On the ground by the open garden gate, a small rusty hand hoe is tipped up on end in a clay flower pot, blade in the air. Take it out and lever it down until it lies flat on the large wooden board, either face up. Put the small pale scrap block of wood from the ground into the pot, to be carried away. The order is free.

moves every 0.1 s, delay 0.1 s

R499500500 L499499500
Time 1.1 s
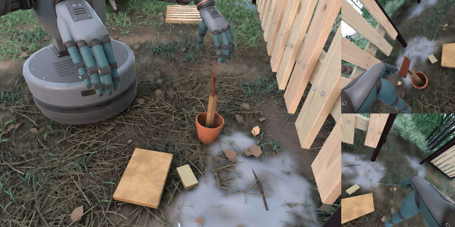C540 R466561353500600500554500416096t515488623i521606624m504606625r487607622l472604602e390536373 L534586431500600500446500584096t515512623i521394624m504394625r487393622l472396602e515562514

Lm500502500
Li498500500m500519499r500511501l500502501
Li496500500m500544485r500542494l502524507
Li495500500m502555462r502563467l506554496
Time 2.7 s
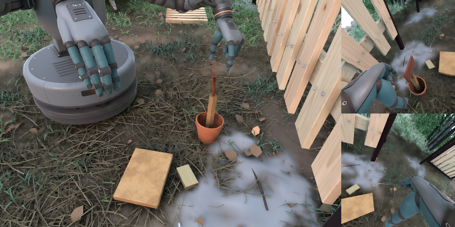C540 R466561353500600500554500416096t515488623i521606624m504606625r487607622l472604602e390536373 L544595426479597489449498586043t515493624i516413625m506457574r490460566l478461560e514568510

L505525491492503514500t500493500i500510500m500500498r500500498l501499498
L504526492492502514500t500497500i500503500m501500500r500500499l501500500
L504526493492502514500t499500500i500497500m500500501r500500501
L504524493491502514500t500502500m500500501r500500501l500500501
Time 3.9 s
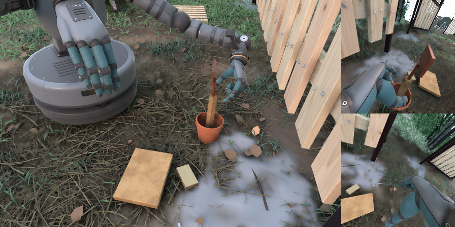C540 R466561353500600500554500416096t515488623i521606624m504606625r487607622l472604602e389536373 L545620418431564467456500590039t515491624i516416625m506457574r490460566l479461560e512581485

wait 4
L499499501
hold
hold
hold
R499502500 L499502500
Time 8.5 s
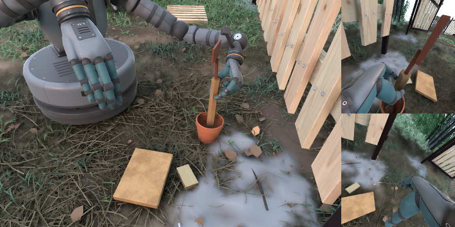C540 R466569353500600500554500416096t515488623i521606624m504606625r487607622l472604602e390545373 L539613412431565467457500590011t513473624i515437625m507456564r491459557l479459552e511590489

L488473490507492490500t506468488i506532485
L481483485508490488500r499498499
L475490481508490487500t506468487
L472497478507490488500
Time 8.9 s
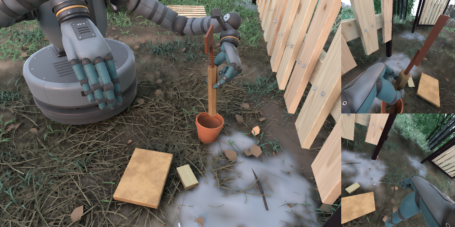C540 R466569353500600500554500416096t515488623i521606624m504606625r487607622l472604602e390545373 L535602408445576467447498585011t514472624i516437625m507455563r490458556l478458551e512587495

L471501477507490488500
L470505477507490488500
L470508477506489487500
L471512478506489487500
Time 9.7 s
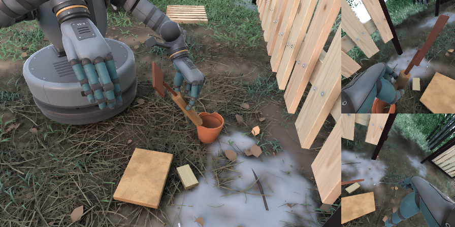C540 R466569353500600500554500416096t515488623i521606624m504606625r487607622l472604602e390545373 L510611389489596474423509563011t514472624i516437625m507455563r490457556l478458551e507594479

L476524485506489486500
L477526486505488487500
L478527487505488487500e474508469
L479528488505489486500
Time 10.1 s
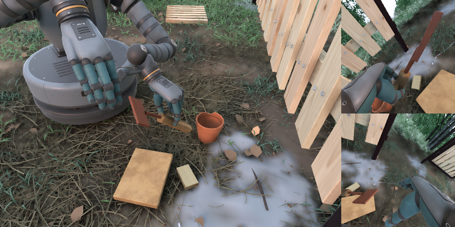C540 R466569353500600500554500416096t515488623i521606624m504606625r487607622l472604602e390545373 L500622383513598482416520550011t516472624i516437625m507455563r490457556l478458551e496600464

L481528490504489486500
L484526492504490487500
L488522493504490488500
L492515496503492490500
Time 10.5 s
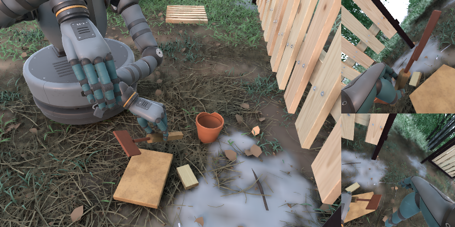C540 R466569353500600500554500416096t515488623i521606624m504606625r487607622l472604602e390545373 L493633379533594491414533539011t516472624i516437625m507455563r490457556l478458551e483603453

L496508498502495493500
L499503500501498496500
hold
hold
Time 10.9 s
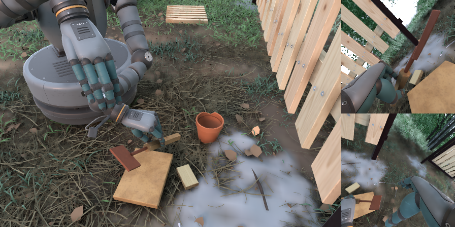C540 R466569353500600500554500416096t515488623i521606624m504606625r487607622l472604602e390545373 L491639378546589499416544532011t517472624i516437625m507455563r490457556l478458551e475603448

hold
hold
L500505498502500497500
L500512497505501493500e492495490
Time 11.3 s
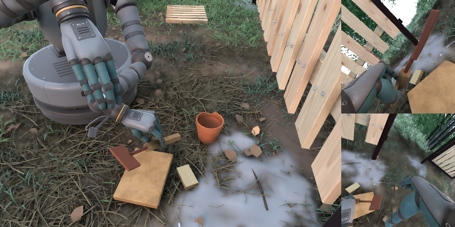C540 R466569353500600500554500416096t515488623i521606624m504606625r487607622l472604602e390545373 L491639378546589499416544532011t517472624i516437625m507455563r490457556l478458551e475603448

L500518496507502490500e487492486
L501522495507502489500e480491484
L501521495506503490500e476493485
R500500501 L502517496504504491500e477496490
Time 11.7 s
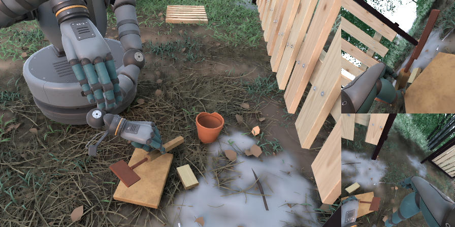C540 R466569353500600500554500416096t515488623i521606624m504606625r487607622l472604602e390545373 L492648376560580507425553539011t517472624i516437625m507455563r490457556l478458551e469600442

L500513498500507495500
L498509499498511499500
L499507500498510501500
L499505501498507501500
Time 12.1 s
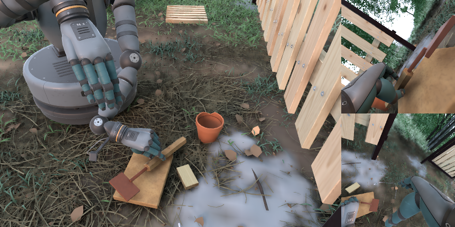C540 R466569353500600500554500416096t515488623i521606624m504606625r487607622l472604602e390545373 L492654374565576499434558548011t517472624i516437625m507455563r490457556l478458551e466601442

L499502500498504500500
L499501500
L500501501
hold
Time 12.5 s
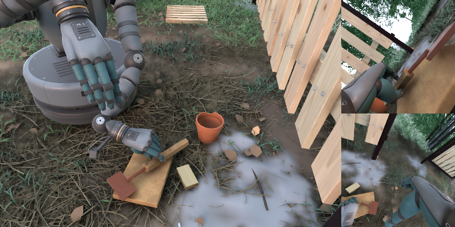C540 R466569353500600500554500416096t515488623i521606624m504606625r487607622l472604602e390545373 L491655374565576494436558550010t515471624i516436625m507455563r490457556l478458551e469602445

Lt504477492i504526489
Lt501492498i501509497
L500500501t500501500i501500500
Lt500502500i501499500
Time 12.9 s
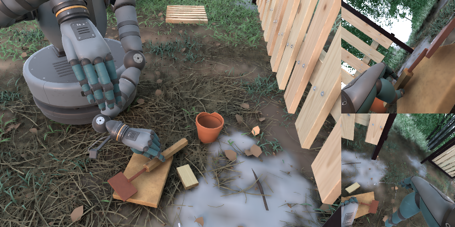C540 R466569353500600500554500416096t515488623i521606624m504606625r487607622l472604602e390545373 L491655374565576494436558550011t515471623i515435626m507455563r490457556l478458551e469602445

Lt500503500i501500500
L499498502t500504500i500499499
L498497502t500507501i500495500m500500502r500501501l500501501
L499497501t500511501i500491500m500501506r500501502l500500503
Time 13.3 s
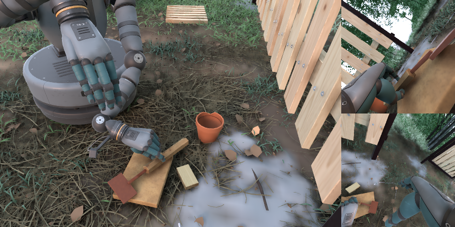C540 R466569353500600500554500416096t515488623i521606624m504606625r487607622l472604602e390545373 L491654375565576495436558550014t515474623i516433625m507455563r490457556l478458551e469602445

Lt500512501i499493500m500500506r500502506l500501503
Lt500511501m500500506r500501504l501502506
Lt501509501m500500505
L500501501m500501504r500502503l500500503
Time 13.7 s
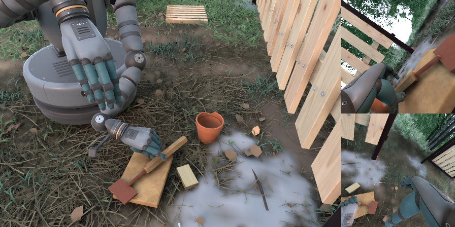C540 R466569353500600500554500416096t515488623i521606624m504606625r487607622l472604602e390545373 L491653375565576494436558550025t514480624i515425625m507456570r490459561l478460556e470602445

Lt502509501i500499500r500502503l500500502
L496495504t502516500i500494500r500501503
L491486508t502523499i500488500m500500501
L492482508498498503500t502526497i500485500r500499501l501500501
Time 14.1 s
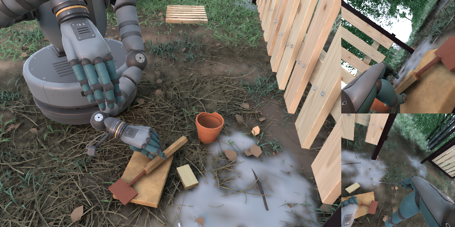C540 R466569353500600500554500416096t515488623i521606624m504606625r487607622l472604602e390545373 L490652376565576495436558550036t516490625i515421625m507457573r490461564l478461559e470602446

L497483505495496506500t500509499i500489500r500499501
L503485502492494509500t499498501r500499501
L509487499491492512500t498492502
L513489497490491512500r500500501
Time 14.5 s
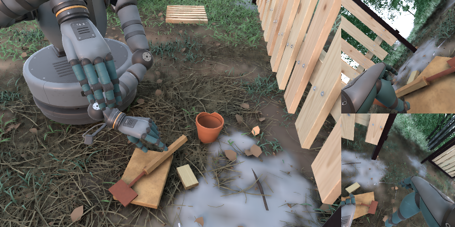C540 R466569353500600500554500416096t515488623i521606624m504606625r487607622l472604602e390545373 L488646378558581493429555543057t516504623i515408625m507457574r490460565l479461560e476602448

L517491496490491512500
L518494495490492512500e512495501
L520496495490492512500
L521499495490491512500
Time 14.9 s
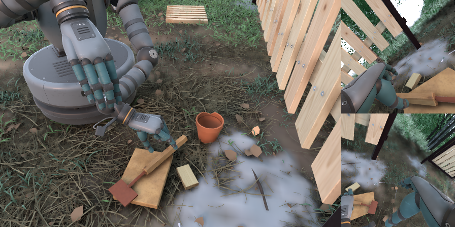C540 R466569353500600500554500416096t515488623i521606624m504606625r487607622l472604602e390545373 L495642375543589487414545525052t515499625i515408625m507457574r490460566l479461560e480601449

L521503495491491512500
L521506495490491512500
L521508495490491512500
L521512496490492512500
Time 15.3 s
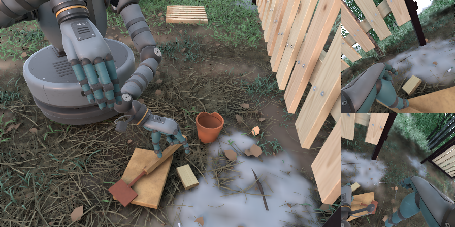C540 R466569353500600500554500416096t515488623i521606624m504606625r487607622l472604602e390545373 L503644372528594478405530507052t515499625i515408625m507457574r490460566l479461560e483600450

L520515496490492511500
L517517497490491511500
L513517497490491511500
L509514499492493508500
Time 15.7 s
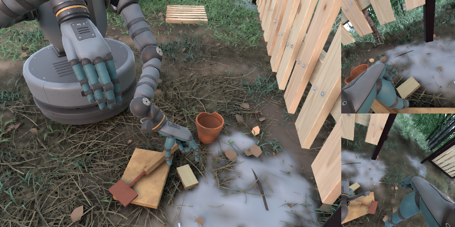C540 R466569353500600500554500416096t515488623i521606624m504606625r487607622l472604602e390545373 L512650370514594467401511491052t515499625i515408625m507457574r490460566l479461560e484600450

L504510500494495506500
L502505500
L501501500499499501500
hold
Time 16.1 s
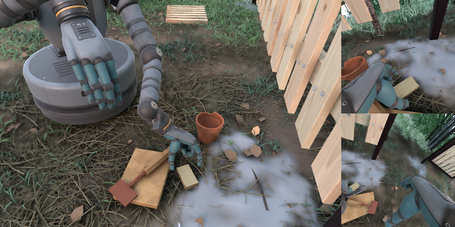C540 R466569353500600500554500416096t515488623i521606624m504606625r487607622l472604602e390545373 L514655369507591460402500482052t515499625i515408625m507457574r490460566l479461560e484600450

hold
L500508500499501500500t500501500i500501500
L500518499498501499500t500497500i500505500
L500521499
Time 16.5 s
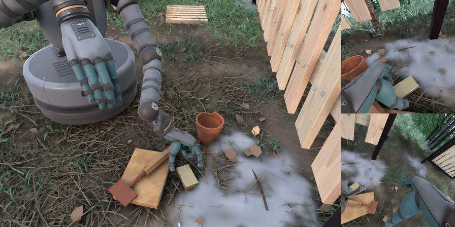C540 R466569353500600500554500416096t515488623i521606624m504606625r487607622l472604602e390545373 L514658369507591459402500483052t515499625i515409625m507457574r490460566l479461560e483600450

L500516499i500505500
L500509500t500497500i500505500
Lt500497500i500505500
Lt500497500i500505500
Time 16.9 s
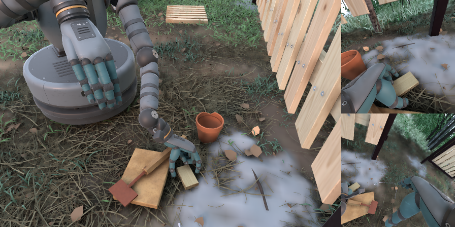C540 R466569353500600500554500416096t515488623i521606624m504606625r487607622l472604602e390545373 L514664368508591458401500483044t515495625i515416625m507457574r490460566l479461560e480601448

Lt500497500i500505500
Lt500497500i500505500
Lt500497500i500505500
Lt500497500i500505500
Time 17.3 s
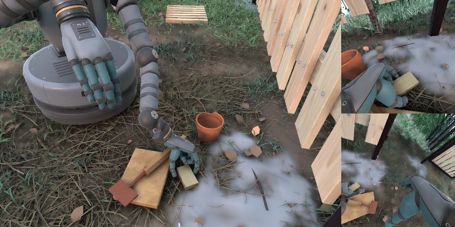C540 R466569353500600500554500416096t515488623i521606624m504606625r487607622l472604602e390545373 L514664368508591458401500483038t515492625i515421625m507457574r490460566l479461560e480601448

Lt500497500i500505500
Lt500496500i500505500
Lt500496500i500505500
Lt500496500i500506500
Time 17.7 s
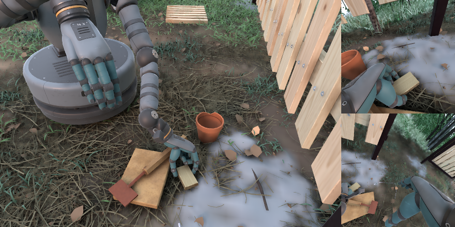C540 R466569353500600500554500416096t515488623i521606624m504606625r487607622l472604602e390545373 L514664368508591458401500483031t515488625i515427626m507457574r490460566l479461560e480601448

Li500504499
Lt501488498i501511497m500500498r500499498l500500498
Lt502480497i503518495m500500497r500500497
Lt502477496i503520494m500500497r500500497l501500497
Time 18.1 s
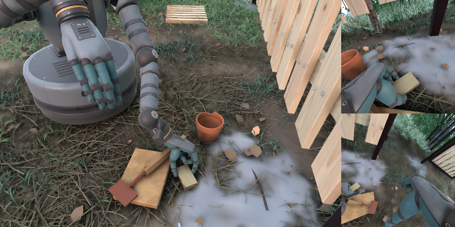C540 R466569353500600500554500416096t515488623i521606624m504606625r487607622l472604602e390545373 L514664368508591458401500483028t515486624i515430625m507457573r490460565l479461559e480601448

Lt502477496i503522494m500500497r500500497
L500497500m500500497r500500497l501499497
L500489500m500500497r500500497
L501480501502501500500m500500497r500500497l500500498
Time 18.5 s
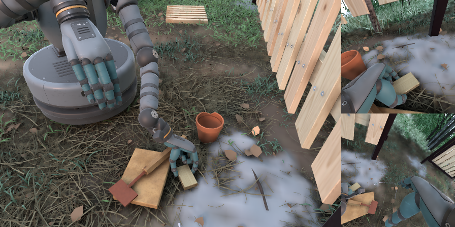C540 R466569353500600500554500416096t515488623i521606624m504606625r487607622l472604602e390545373 L514664368508591458401500483027t515485624i515430625m507457570r490460562l479460556e480601448

L503478504506504500500m500500497r500499497l500500498e513495504
L505479507511507500500e515492503
L508481512514509500500m500500497r500499498l500499498
L510481515514510499500
